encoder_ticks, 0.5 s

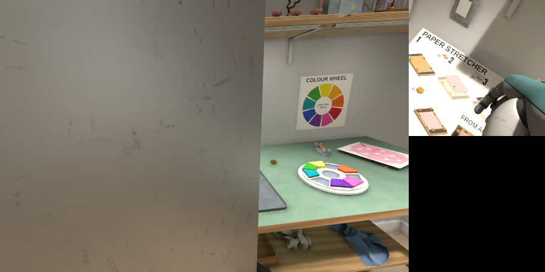R joints 32 20 142 -34 17, 470 -225 245, 33 0 -94, 68 -69 24, 35, tips 15 12 125, 15 81 125, 7 44 74. Torso joints 744. Base. Camera -218 83 406, 60 -74 -31, -79 -62 -6
2410,2271,3659,1664,2242,35,15,12,125,15,81,125,7,44,74,744,0,0,2048

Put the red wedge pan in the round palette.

2411,2271,3659,1664,2241,35,15,12,125,15,81,125,7,44,74,744,0,0,1844
